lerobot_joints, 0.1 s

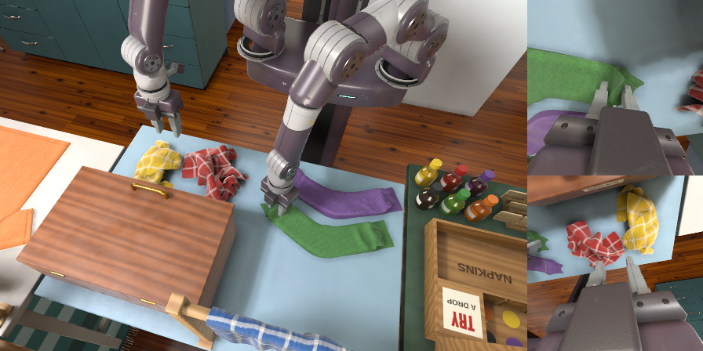R joints 31 19 19 116 0 27 -30, 343 -359 1023, 0 0 -100, -1 -100 0, 39. L joints -37 54 29 81 0 14 11, 380 -48 816, 1 -1 -100, -44 -90 0, 28. Torso joints 795. Base. Camera 816 18 1657, -53 -13 -84, -26 96 1
{"right_j1.pos": 30.8, "right_j2.pos": 18.6, "right_j3.pos": 19.0, "right_j4.pos": 115.6, "right_j5.pos": -0.3, "right_j6.pos": 26.7, "right_j7.pos": -29.8, "right_grip.pos": 42, "left_j1.pos": -36.5, "left_j2.pos": 54.4, "left_j3.pos": 29.4, "left_j4.pos": 81.4, "left_j5.pos": -0.3, "left_j6.pos": 13.9, "left_j7.pos": 10.7, "left_grip.pos": 29, "t1.pos": 794.7, "forward.pos": 0.0, "left.pos": 0.0, "turn_left.pos": 0.0}

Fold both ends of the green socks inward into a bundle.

{"right_j1.pos": 30.7, "right_j2.pos": 18.6, "right_j3.pos": 19.0, "right_j4.pos": 115.6, "right_j5.pos": -0.3, "right_j6.pos": 26.8, "right_j7.pos": -29.7, "right_grip.pos": 42, "left_j1.pos": -35.6, "left_j2.pos": 54.5, "left_j3.pos": 29.6, "left_j4.pos": 81.5, "left_j5.pos": -0.3, "left_j6.pos": 13.6, "left_j7.pos": 9.9, "left_grip.pos": 19, "t1.pos": 794.5, "forward.pos": 0.0, "left.pos": 0.0, "turn_left.pos": 0.0}
